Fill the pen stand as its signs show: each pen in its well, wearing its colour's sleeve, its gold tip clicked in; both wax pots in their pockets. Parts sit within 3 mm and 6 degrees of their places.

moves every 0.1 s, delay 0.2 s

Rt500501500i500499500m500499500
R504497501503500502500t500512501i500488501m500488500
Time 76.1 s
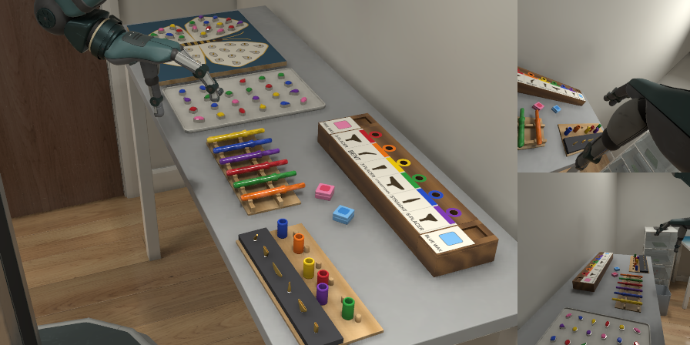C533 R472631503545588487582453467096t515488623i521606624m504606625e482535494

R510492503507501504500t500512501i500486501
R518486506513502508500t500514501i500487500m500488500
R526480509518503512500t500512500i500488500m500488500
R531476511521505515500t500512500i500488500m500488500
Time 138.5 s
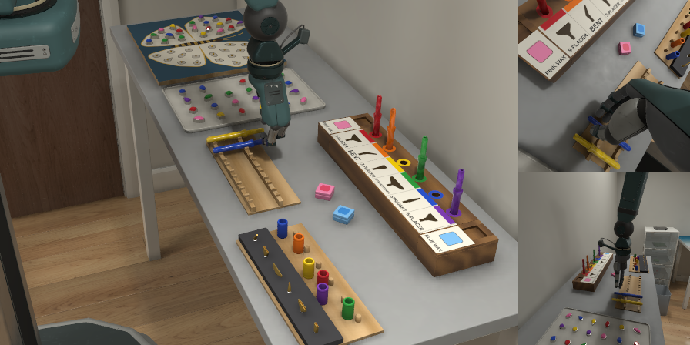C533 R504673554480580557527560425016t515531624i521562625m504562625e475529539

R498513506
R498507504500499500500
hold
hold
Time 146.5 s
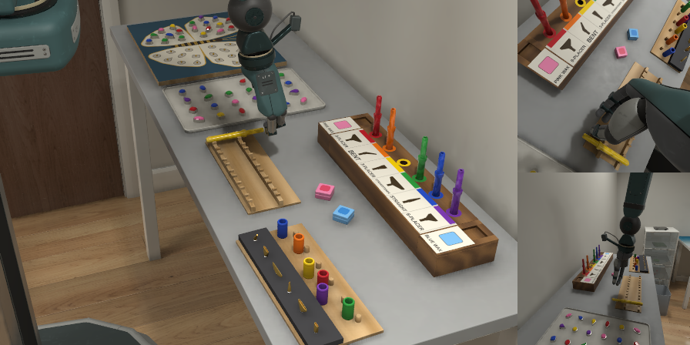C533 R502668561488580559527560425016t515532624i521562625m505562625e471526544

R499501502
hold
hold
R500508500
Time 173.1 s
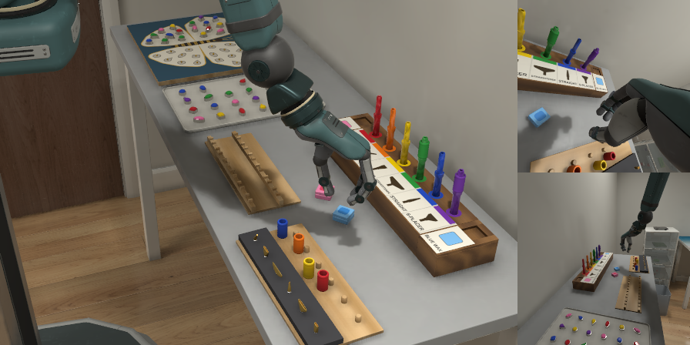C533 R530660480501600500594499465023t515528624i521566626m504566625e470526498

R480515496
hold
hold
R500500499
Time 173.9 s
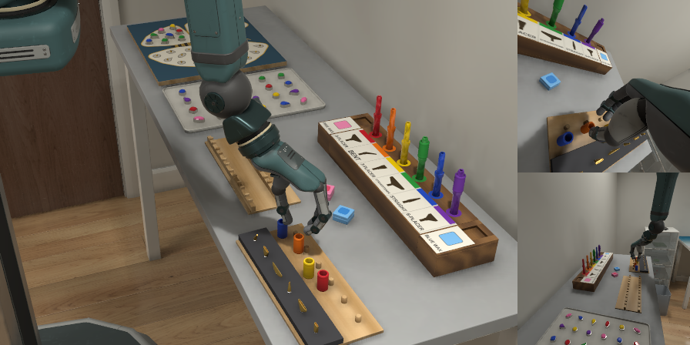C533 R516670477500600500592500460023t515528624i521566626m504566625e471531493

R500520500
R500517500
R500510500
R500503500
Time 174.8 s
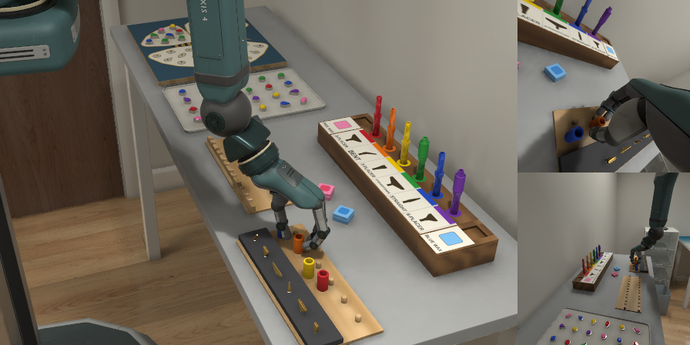C533 R516678477500600500592500460023t515528624i521566626m504566625e475539491

Rt500505500i500493500m500495500
Rt500499500i500497500m500495500
Rt500502500i500497499m500499500
Rt500507498i500495498m501499499
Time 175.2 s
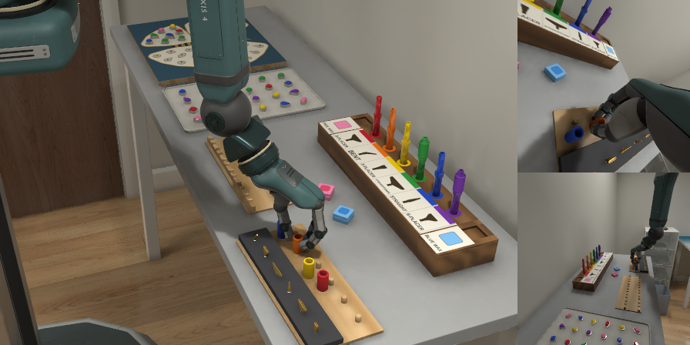C533 R516678477500600500592500460011t515533625i521559627m504560626e475539491

Rt501513496i500493497
R500498500t501513496i499493497m500497498
R500488500i499493498m500495498
R502477502
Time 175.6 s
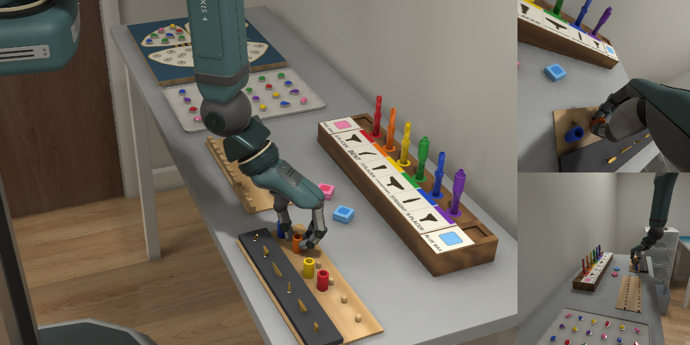C533 R516678477500600500592500460009t515534624i522557625m504560626e475539491

R509470513500497500500
R517469525500493500500t502511497i500492497
R525474535500491500500
R529479540500490500500
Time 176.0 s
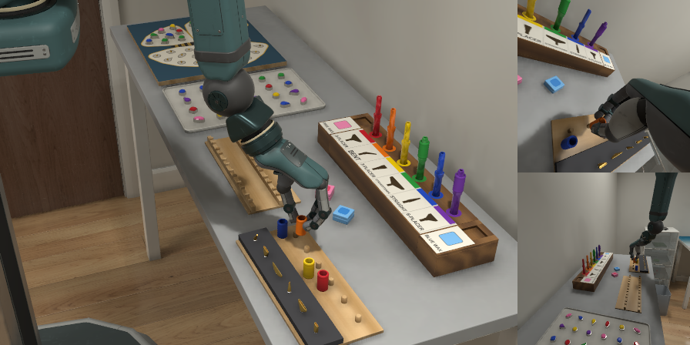C533 R519667482500600500593500464009t515535624i521557626m504560625e472529497

R531482542500489499500t502512496
R531482543500489499500t502513496
R530483544500490499500
R530482544500490499500
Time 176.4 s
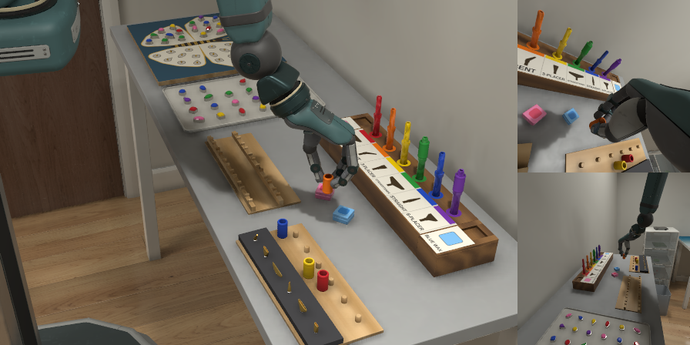C533 R530660497501600500597499477009t515535624i522556625m504559625e472525505

R530482544500490500500
R530482544500491500500
R530483544500491499500
R530482543500492499500
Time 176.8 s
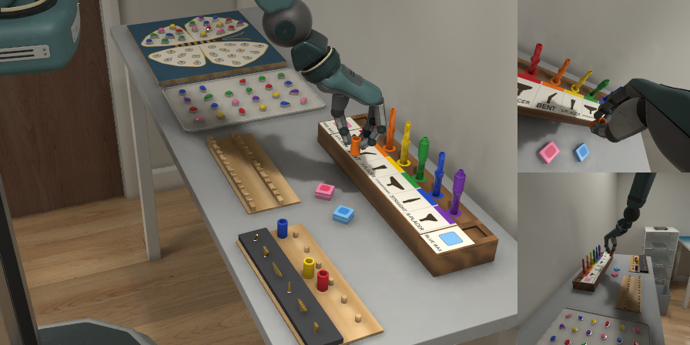C533 R542652514501600500600499492008t515535624i522556625m504559625e472522515

R530482543500492499500
R528483541500493499500
R523487534500494499500
R516490525500496499500
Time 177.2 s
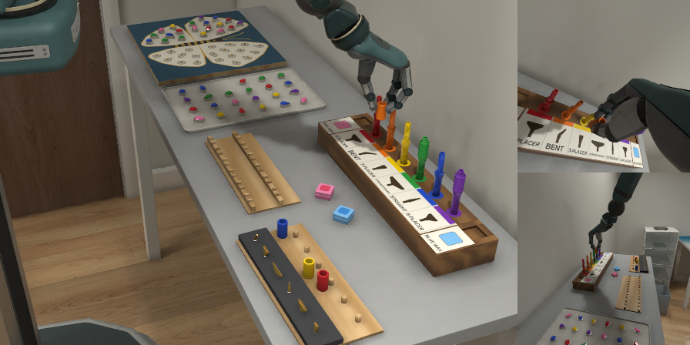C533 R556644534503600500600497505008t515535624i522556625m504559625e472522526

R508495514
R503498505
R500500501500500500500
hold
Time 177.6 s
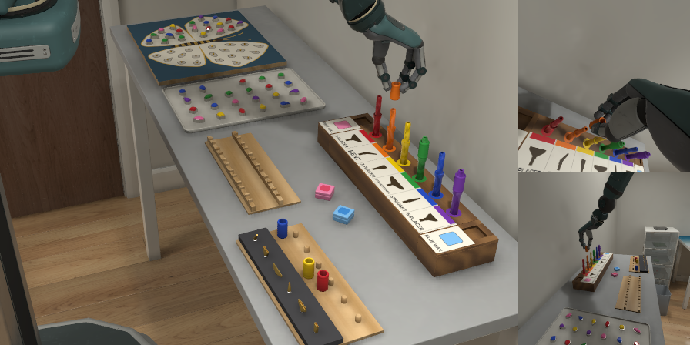C533 R560642540503600500600497509008t515535624i522556625m504559625e472523529

hold
R500506501499498500500
R501511501497496501500
R501513501
R500511500499498500500
R499508500t503513496m500495498
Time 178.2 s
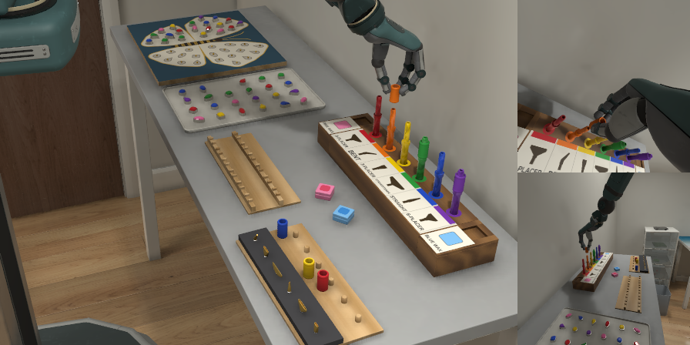C533 R560644541502600498599498512008t515535624i522556625m504559625e474526529

R500507500
R500505500
R500502500m501494497
hold
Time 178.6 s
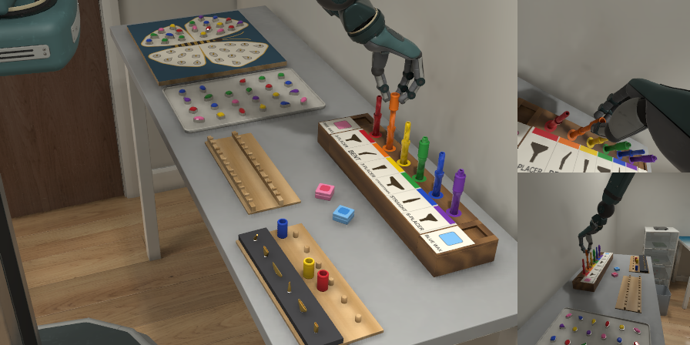C533 R560648541503600497599498513007t517536624i522555625m504559626e475527529

hold
Rt499511496
R500501500
R500506500
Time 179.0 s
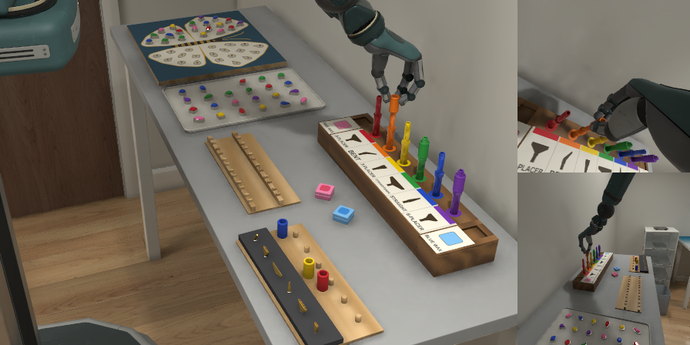C533 R560648541503600497599498513006t518536624i522555625m504559625e475528529

R500511500
R500514500
R500514500
R500513500
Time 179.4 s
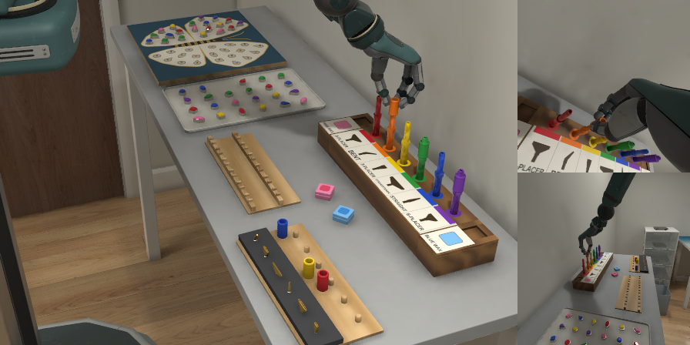C533 R560650541503600497599498513006t518536624i522555625m504559625e476529529

R499512500
R499508500t498510496i499495498m500493497
hold
hold
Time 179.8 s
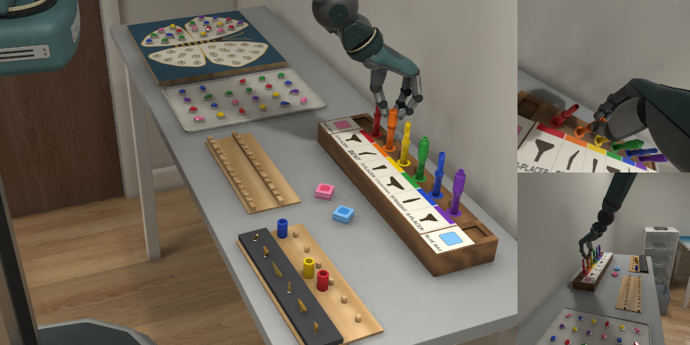C533 R560656541503600497599498513006t518536624i522555625m504559625e478533530

hold
Rt499505499i499498500m501497499
Rt501500500i501500500m501500500
Rt500498500i500502500m500502500
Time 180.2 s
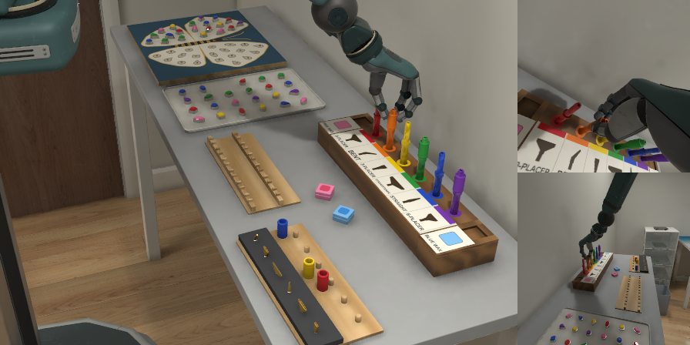C533 R560657541503600497599498513006t517536624i522555625m503559625e479534530

Rt500496500i500504500m499504500
Rt499494500i500510500m500506500
Ri500509500
Rt499497500m501502500
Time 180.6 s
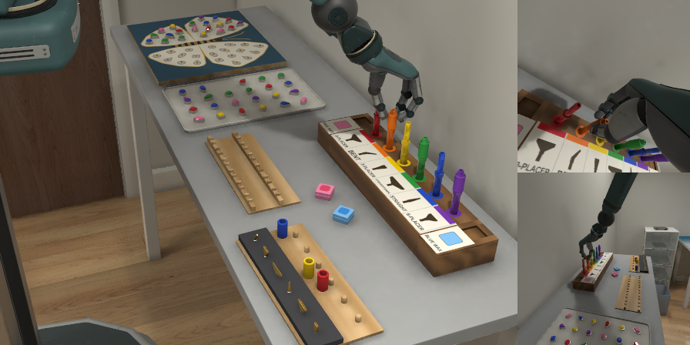C533 R560657541503600497599498513013t517532624i522558625m503563625e479534530

Ri499502500
R500493500
R500483499
R494473493500501500500
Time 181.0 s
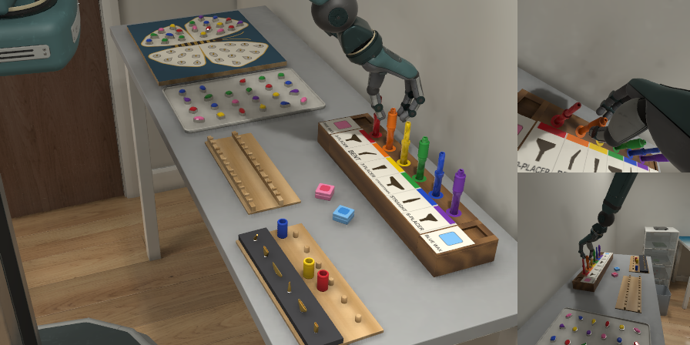C533 R560656541503600497599498513023t516528624i521566625m504566626e478533530

R484468483500504501500
R474471473501506501500
R467481465501507501500
R464494462500508501500
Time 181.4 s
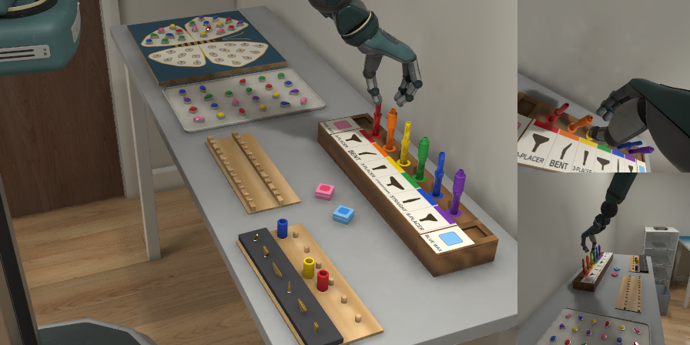C533 R556646536502600498599498510023t516528624i521566625m504566626e474525528

R463504461500509501500
R463512461501509501500
R465517462500509501500
R466521462500509501500
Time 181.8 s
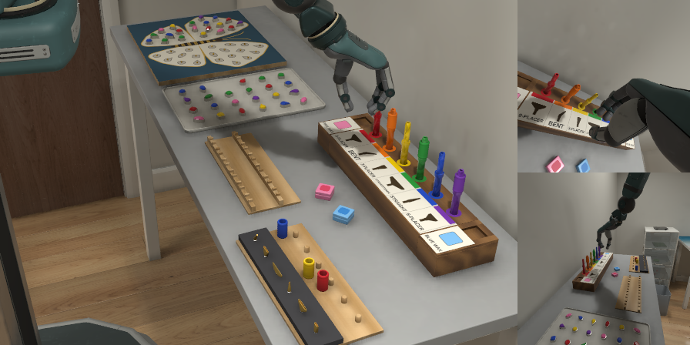C533 R541644521502600499600498498023t516528624i521566625m504566626e467516521

R466525463500510500500
R467527464501510500500
R468529465500510501500
R468531466500510501500
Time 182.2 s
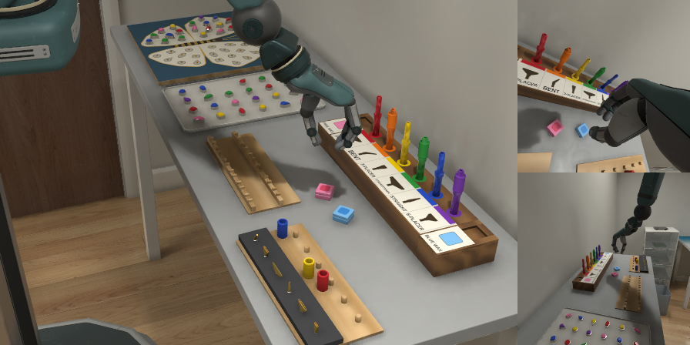C533 R525654504501600499598499483023t516528624i521566625m504566626e468519511

R469531467500510500500
R472527470500509500500
R479521476500507500500
R486513485500505501500
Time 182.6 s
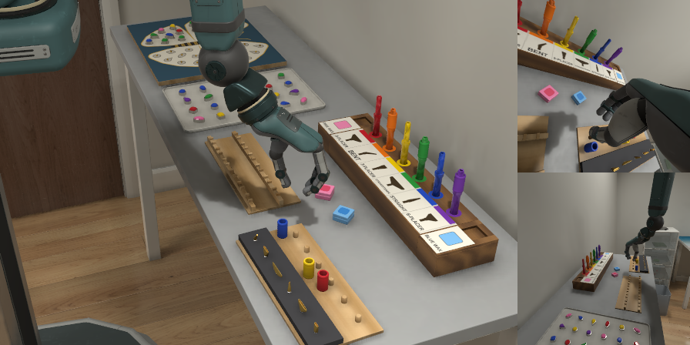C533 R514666493501600500596499470023t516528624i521566625m504566626e471525503

R493506493
hold
R500500499
hold
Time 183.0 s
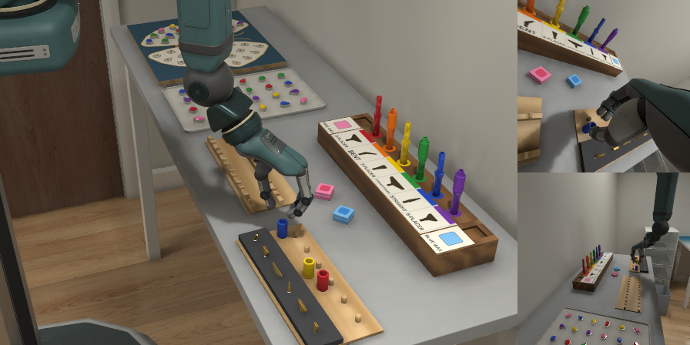C533 R509670488500600500594500465023t516528624i521566625m504566626e472530497

hold
R500508499
R500516499
R501520499
R501517500
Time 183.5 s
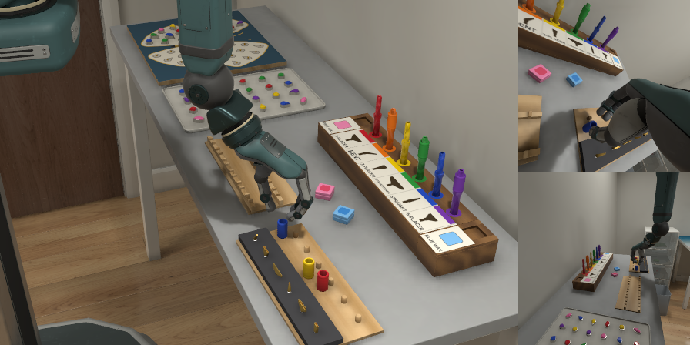C533 R509672487500600500594500465023t516528624i521566625m504566626e473531497

R500510500
hold
hold
hold
